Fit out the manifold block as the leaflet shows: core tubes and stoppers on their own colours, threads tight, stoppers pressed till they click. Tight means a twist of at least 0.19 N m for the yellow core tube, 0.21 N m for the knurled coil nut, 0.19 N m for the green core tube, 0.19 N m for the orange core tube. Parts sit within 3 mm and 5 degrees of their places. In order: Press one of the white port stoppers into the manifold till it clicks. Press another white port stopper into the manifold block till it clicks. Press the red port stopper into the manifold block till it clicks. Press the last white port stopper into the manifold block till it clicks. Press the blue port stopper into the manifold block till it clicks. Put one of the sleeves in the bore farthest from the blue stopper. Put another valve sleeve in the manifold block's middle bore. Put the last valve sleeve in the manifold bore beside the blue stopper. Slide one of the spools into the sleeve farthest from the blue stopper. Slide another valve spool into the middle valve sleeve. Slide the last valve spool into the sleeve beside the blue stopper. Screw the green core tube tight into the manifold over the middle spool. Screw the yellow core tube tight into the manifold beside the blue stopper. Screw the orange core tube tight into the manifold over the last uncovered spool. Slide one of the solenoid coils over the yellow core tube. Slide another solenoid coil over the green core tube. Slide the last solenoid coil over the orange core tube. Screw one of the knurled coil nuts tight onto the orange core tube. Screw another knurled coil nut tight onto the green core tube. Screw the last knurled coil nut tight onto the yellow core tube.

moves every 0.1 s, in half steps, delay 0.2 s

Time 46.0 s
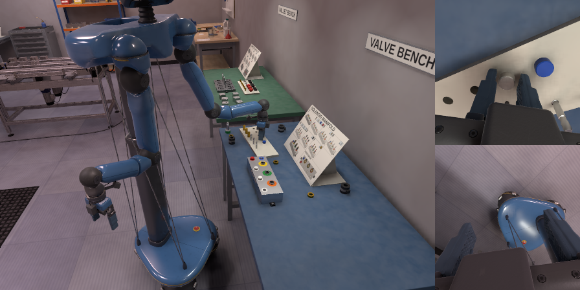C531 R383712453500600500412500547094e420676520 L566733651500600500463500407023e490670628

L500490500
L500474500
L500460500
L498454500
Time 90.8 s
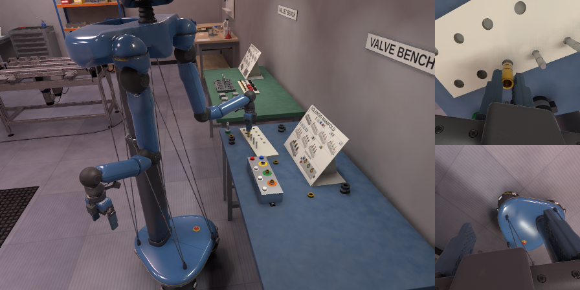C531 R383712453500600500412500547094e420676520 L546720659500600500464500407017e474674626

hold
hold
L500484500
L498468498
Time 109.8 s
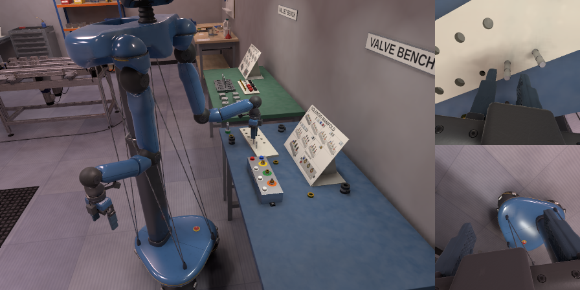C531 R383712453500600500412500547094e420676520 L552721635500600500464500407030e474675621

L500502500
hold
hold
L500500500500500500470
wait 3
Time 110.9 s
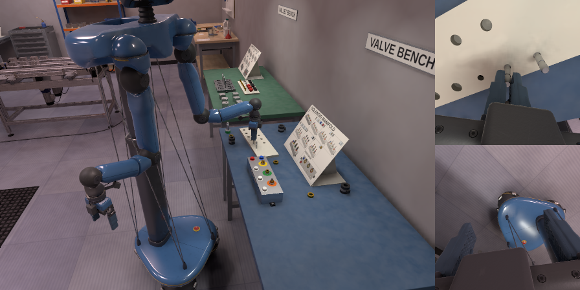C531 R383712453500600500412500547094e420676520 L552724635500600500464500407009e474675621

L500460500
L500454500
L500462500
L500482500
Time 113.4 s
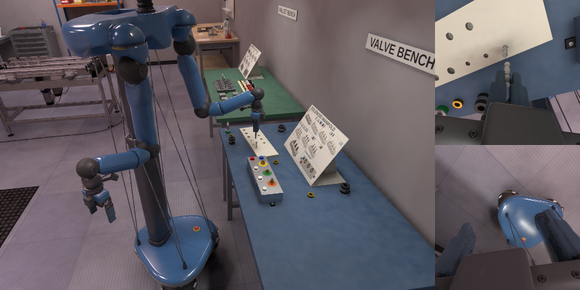C531 R383702453500600500412500547094e420666520 L553702619500600501464501407009e476665619

L509492402
L509492402
L509494400
L509496400
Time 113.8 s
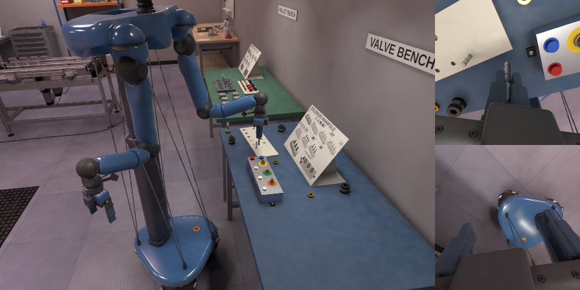C531 R383702452500600500412500547094e420666520 L555701597500600501464501407009e480664614

L511496401
L511498401
L509504400
L508508404
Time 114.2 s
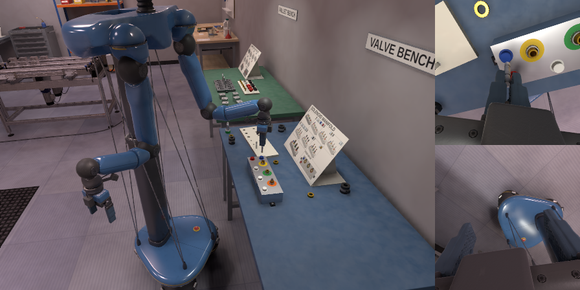C531 R383702452500600500412500547094e420666520 L557700575500600501464501407009e486661606

L508510410
L506510420
L505510442
L504510466
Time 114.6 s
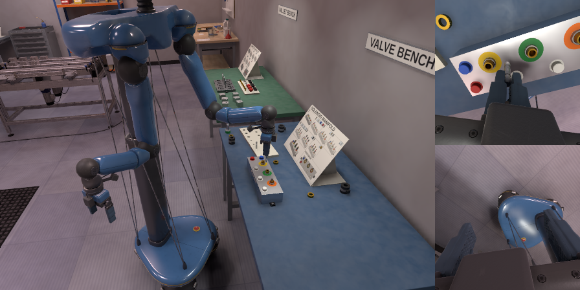C531 R383702452500600500412500547094e420666520 L559701553500600501464501407009e493656596

L502506484
hold
hold
hold
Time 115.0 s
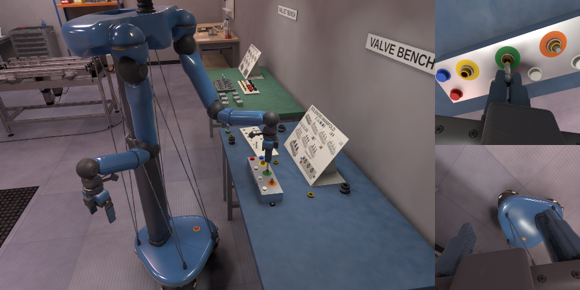C531 R383702452500600500412500547094e420666520 L560704544500600500464500407009e496654591

L500504502
L498510502
L498514502
L500516500
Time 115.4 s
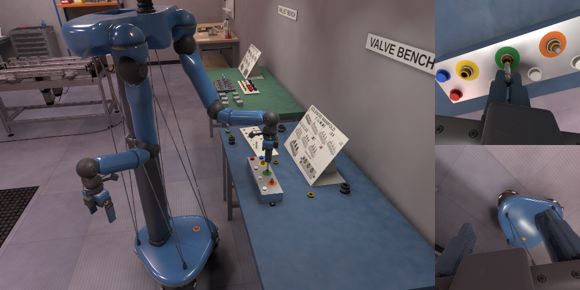C531 R383702453500600500412500547094e420666520 L560704544500600500464500407009e496654591

L500522500
L500526502
L500530502
L500534500
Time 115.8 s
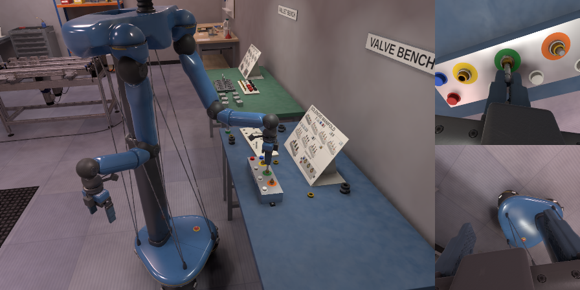C531 R383702452500600500412500547094e420666520 L559708544500600500464500407009e495654592

L500530500
L500522500
L500516500
L500512500
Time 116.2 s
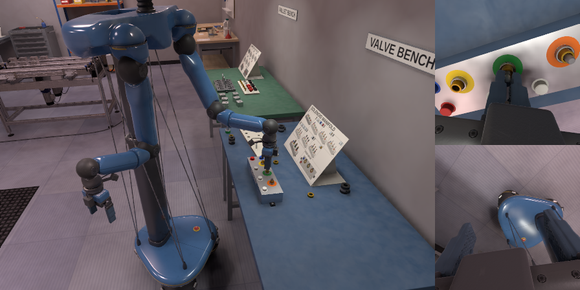C531 R383702452500600500412500547094e420666520 L560715545500600500464500407009e495654592

hold
hold
L498502500500500500521
hold
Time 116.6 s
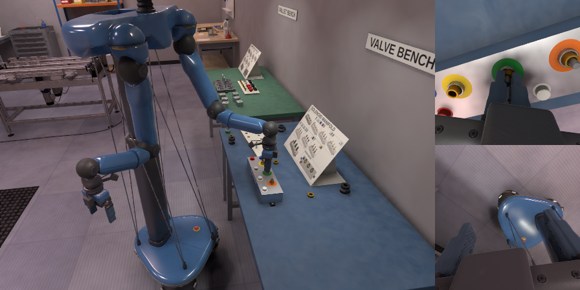C531 R383702452500600500412500547094e420666520 L560717545500600500464500407009e495654592

hold
hold
hold
hold
L500496500
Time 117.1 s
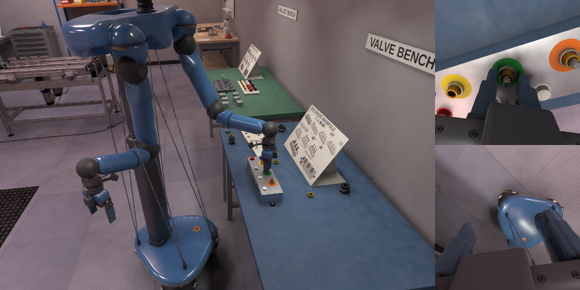C531 R383702452500600500412500547094e420666520 L559718545500600500464500407030e495654592

L500480502
L499460504
L500440514
L498432528
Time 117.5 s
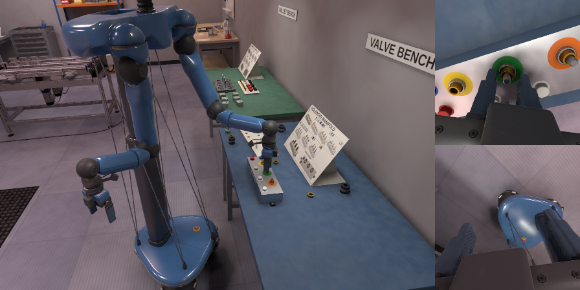C531 R383702452500600500412500547094e420666520 L559715545500600500464500407030e495654592

L496444550
L495464570
L495482586
L494494596
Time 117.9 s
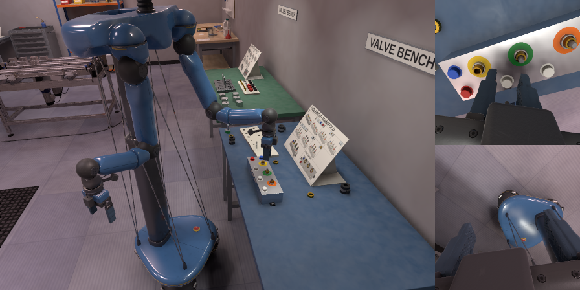C531 R383702452500600500412500547094e420666520 L559702553501600500464500407030e493656595

L493506600
L493514600
L493518598
L494522596
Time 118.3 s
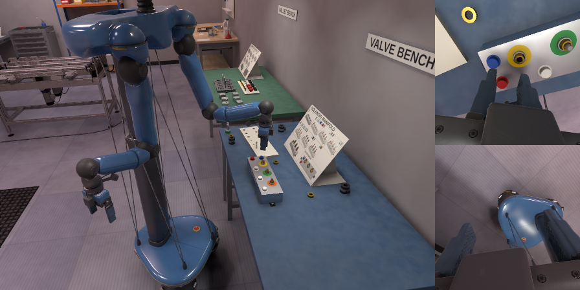C531 R383702453500600500412500547094e420666520 L558701574500600499464500407030e487660605

L494526596
L493528598
L493528598
L494528596
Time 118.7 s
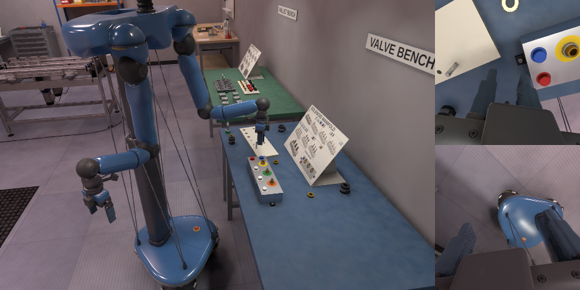C531 R383702452500600500412500547094e420666520 L556707595500600499463500407030e481663613

L495526588
L496524578
L497522558
L497516536
